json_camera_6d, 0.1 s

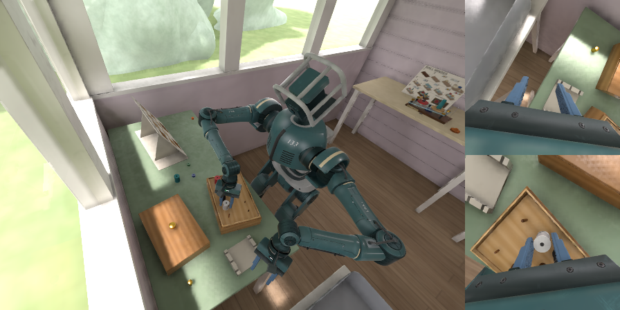R -30 231 987, -12 84 54, -97 -20 10, 36. L 100 410 724, -33 84 43, -74 -52 43, 56. Base. Camera 949, 8 -71 -70
{"right": {"position": [-0.030, 0.231, 0.987], "rotation": [-0.192, 0.511, -0.838, -0.974, -0.202, 0.100], "gripper": 0.036}, "left": {"position": [0.100, 0.410, 0.724], "rotation": [-0.579, 0.178, -0.796, -0.743, -0.516, 0.426], "gripper": 0.056}, "base": [0.000, 0.000, 0.000]}

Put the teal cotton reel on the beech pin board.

{"right": {"position": [-0.030, 0.228, 0.983], "rotation": [-0.192, 0.512, -0.837, -0.974, -0.201, 0.101], "gripper": 0.043}, "left": {"position": [0.100, 0.410, 0.724], "rotation": [-0.579, 0.178, -0.796, -0.743, -0.516, 0.426], "gripper": 0.056}, "base": [0.000, 0.000, 0.000]}
